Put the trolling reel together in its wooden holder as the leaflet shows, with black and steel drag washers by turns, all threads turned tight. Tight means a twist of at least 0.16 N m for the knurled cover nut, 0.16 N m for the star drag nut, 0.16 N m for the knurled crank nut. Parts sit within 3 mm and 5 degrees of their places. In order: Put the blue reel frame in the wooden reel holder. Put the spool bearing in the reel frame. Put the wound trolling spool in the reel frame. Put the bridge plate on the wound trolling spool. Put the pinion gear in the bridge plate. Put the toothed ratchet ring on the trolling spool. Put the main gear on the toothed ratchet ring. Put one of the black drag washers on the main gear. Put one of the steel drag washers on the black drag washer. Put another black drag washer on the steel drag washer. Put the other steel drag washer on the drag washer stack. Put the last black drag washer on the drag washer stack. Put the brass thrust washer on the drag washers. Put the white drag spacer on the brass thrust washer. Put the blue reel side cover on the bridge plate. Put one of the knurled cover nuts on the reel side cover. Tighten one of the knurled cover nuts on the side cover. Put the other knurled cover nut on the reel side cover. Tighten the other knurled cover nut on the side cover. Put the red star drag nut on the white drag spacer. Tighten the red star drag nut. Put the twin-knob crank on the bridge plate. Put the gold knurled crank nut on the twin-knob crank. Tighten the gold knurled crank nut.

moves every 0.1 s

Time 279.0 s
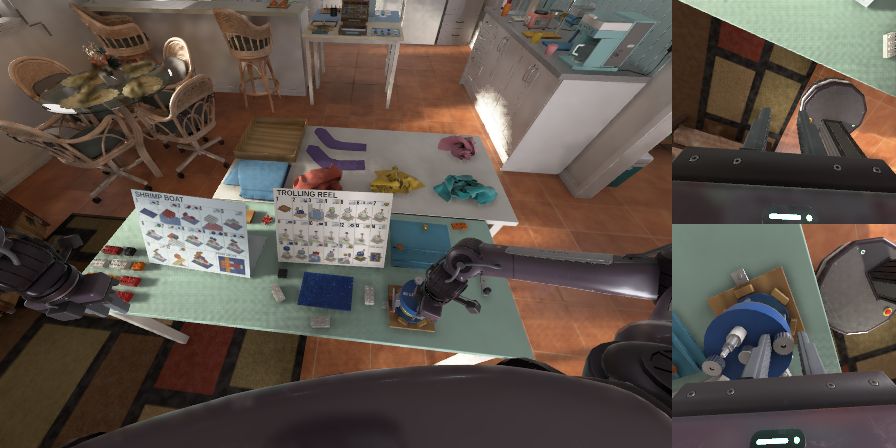C553 R564683307500600500471500404031e618570279 L377635291500600500598500520031e369551220

R500499499500445500500
R501500498500444500500
R501500499501444500500
R501500499501444500500e498495506
R501500499500444500500
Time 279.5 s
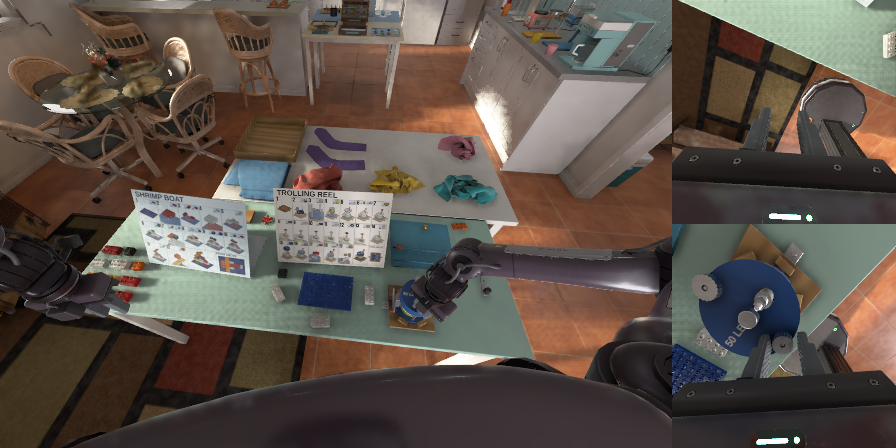C553 R564683307500600500569500428031e618568280 L377635291500600500598500520031e369551220

R500499500500445500500
R501499499500445500500
R501499499500444500500
R500500499501444500500
R500500498501445500500
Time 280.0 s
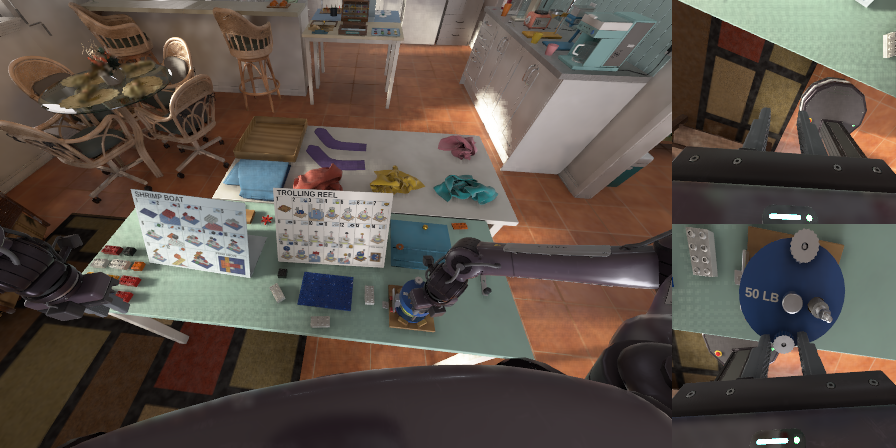C553 R564683307500600500599500515031e618566282 L377635291500600500598500520031e369551220

R501499499500445500500e497494507
R501499499500444500500
R501500500500444500500
R500500499500444500500
R500500499500444500500
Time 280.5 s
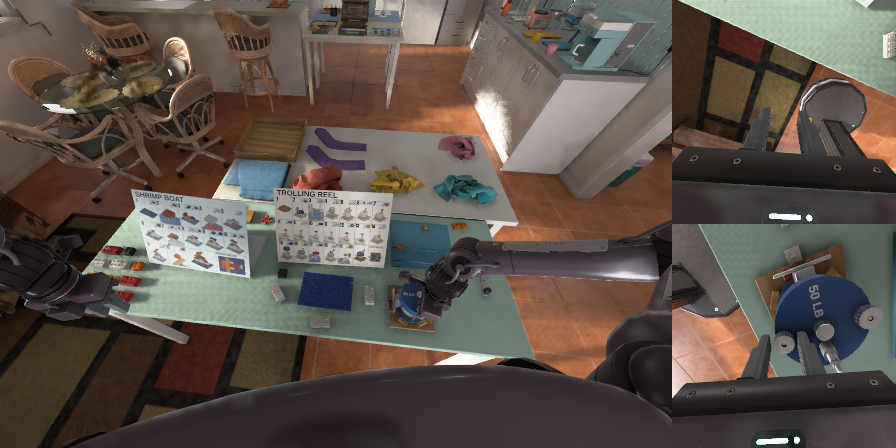C553 R564683307500600500526500597031e617564284 L377635291500600500598500520031e369551220

R501500499500444500500
R501499499500449500488e496495507
R501499499500468500500
hold
hold
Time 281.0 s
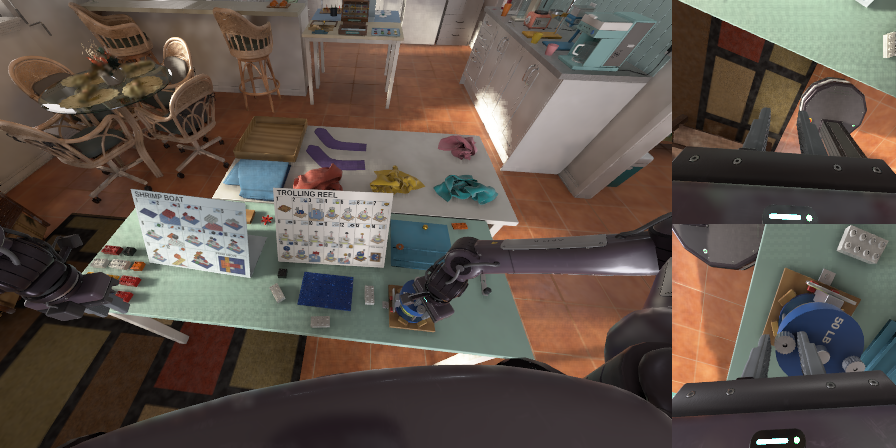C553 R564682307500600500467500594025e616562286 L377635291500600500598500520031e369551220

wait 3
R501500498500500500495
hold
hold
R501500498500523500500
R501500498500547500500
R501500498500555500500
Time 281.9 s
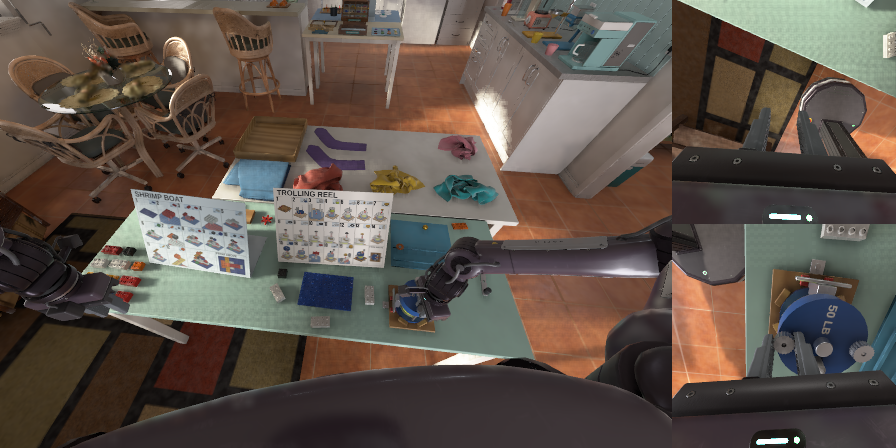C553 R564682307500600500500500600023e616563285 L377635291500600500598500520031e369551219

R501500498500556500500
R501500499500556500500e500503499
R501500499500556500500
R501500499500555500500
R501500499500555500500
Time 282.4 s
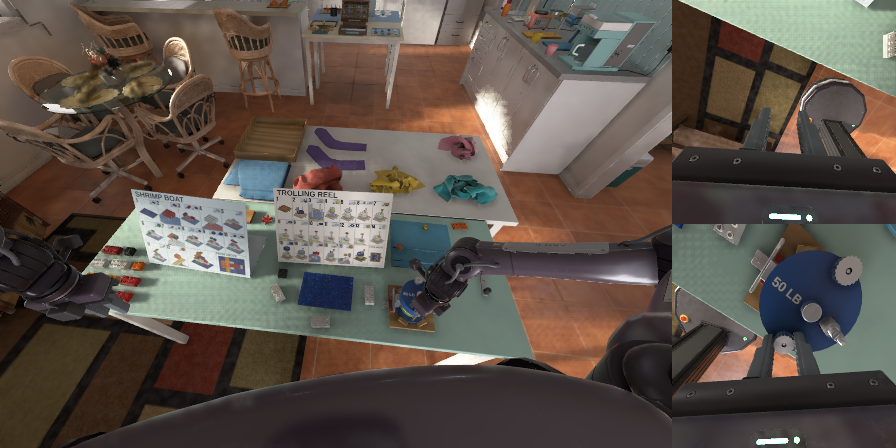C553 R564683307500600500587500549023e617566283 L377635291500600500598500520031e369551220

R501500499500556500500
R501500499500556500500e500503499
R501500499500556500500
R501500499500556500500
R501500499501556500500
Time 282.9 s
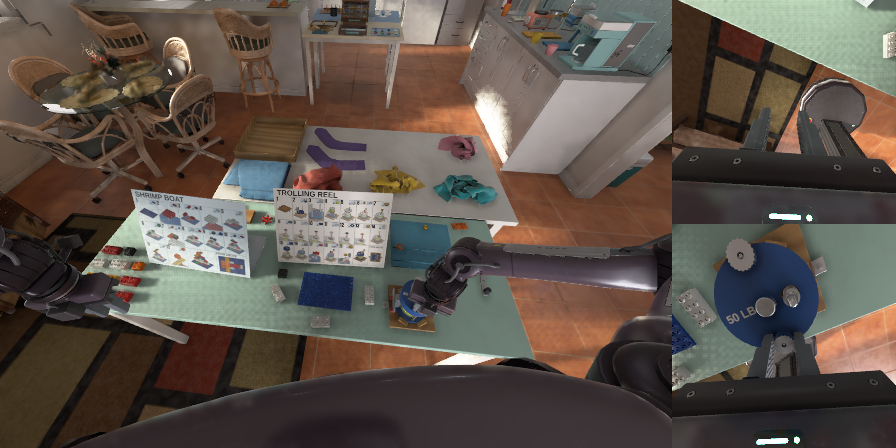C553 R564683307500600500585500448023e618568281 L377635291500600500598500520031e369551220

R501500498501556500500
R501500498500556500500e501502499
R501500498500555501500
R501500498500555501500
R501500498500556500500
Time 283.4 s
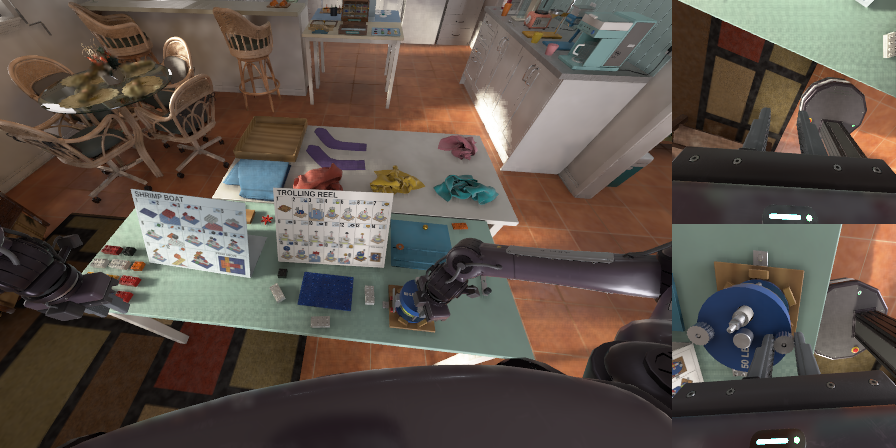C553 R564682307500600501497501400023e619569278 L377635291500600500598500520031e369551220

R501500498500556500500
R501500498500556500500e499502501
R501500498500556500500
R501500498500556501500
R501500498500555501500
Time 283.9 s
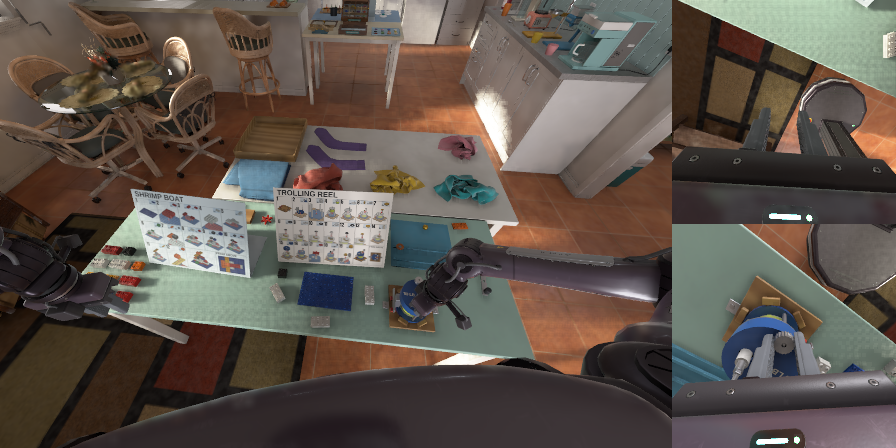C553 R564682307500600501411500454023e619571277 L377635291500600500598500520031e369551219

R501500498500555500500
R501500498499556500500
R501500498500552501510e499501500
R501500498500532500508
R501500498500511500500
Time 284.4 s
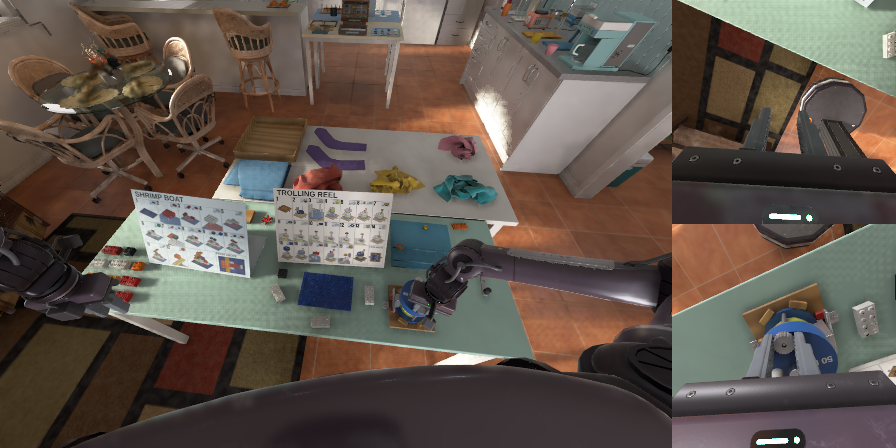C553 R564683307500600500409500541029e619572276 L377635291500600500598500520031e369551220

hold
R500500500500496500500
R500499500500476500500
R500499500500455500500
R500500500500446500500
